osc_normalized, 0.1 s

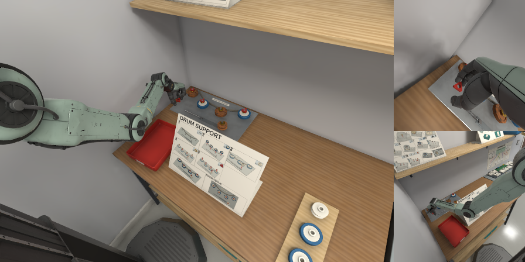R 706 325 95, 0 0 -100, 97 23 0, 41, tips 19 26 148, 31 86 150, 8 86 150, -13 49 79. Base. Camera 123 -403 855, 45 47 -76, 62 -77 -10

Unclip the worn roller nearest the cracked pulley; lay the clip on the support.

[0.000, 0.000, 0.000, 0.000, 0.000, 0.000, 0.16, 0.000, -0.050, 0.006, -0.006, 0.056, 0.006, -0.006, -0.044, -0.031, 0.000, 0.000, 0.000, 0.000, 0.000, 0.000]
